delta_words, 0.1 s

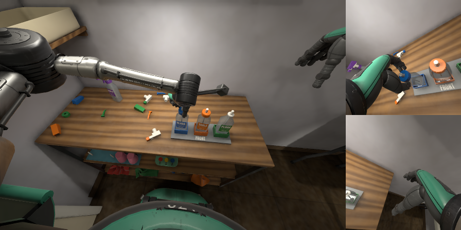R 396 189 310, 0 100 0, 28 0 96, 96, tips 15 -12 123, 21 106 124, 4 106 125, -13 107 122, -28 104 102. L 38 373 322, 1 100 0, 11 0 -99, 39, tips 15 -20 125, 24 -74 125, 6 -75 126, -10 -40 66, -22 -39 60. Base. Camera 544, -1 78 62, 100 1 0

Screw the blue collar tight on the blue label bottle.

R right 0t500500500 L up 1 ccw 11 tipleft 1 close 10t500495500i500505500m500506500r500500500l500500499 B500500500
